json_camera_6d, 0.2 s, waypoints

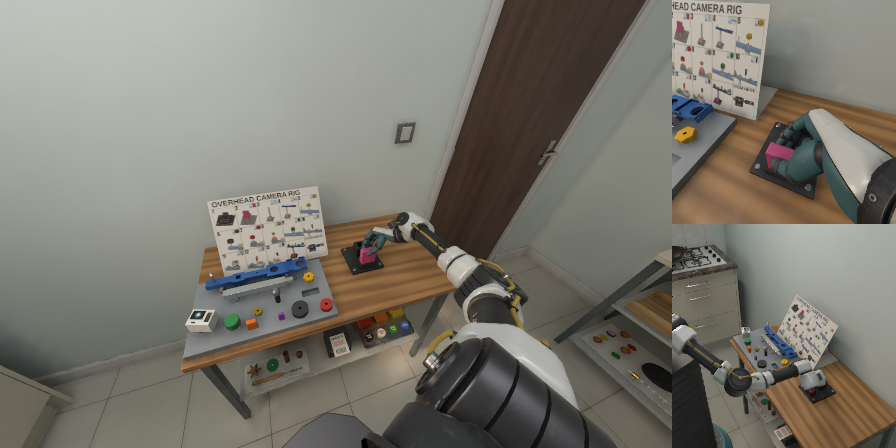R 122 101 875, -55 76 35, -35 -59 73, 17, tips 16 30 124, 21 61 126, 4 61 125, -12 60 122, -28 58 110. Base. Head -41 36. Camera 710, 2 -79 -61
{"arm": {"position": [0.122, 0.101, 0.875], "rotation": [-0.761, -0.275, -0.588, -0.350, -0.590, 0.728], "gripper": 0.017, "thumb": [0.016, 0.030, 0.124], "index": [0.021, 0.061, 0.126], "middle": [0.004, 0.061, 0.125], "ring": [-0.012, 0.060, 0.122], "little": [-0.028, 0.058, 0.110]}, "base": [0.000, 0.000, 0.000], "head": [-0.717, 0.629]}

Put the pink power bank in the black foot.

{"arm": {"position": [0.122, 0.101, 0.874], "rotation": [-0.761, -0.275, -0.588, -0.350, -0.590, 0.728], "gripper": 0.004, "thumb": [0.016, 0.030, 0.124], "index": [0.021, 0.061, 0.125], "middle": [0.004, 0.062, 0.125], "ring": [-0.012, 0.060, 0.122], "little": [-0.028, 0.059, 0.110]}, "base": [0.000, 0.000, 0.000], "head": [-0.715, 0.629]}
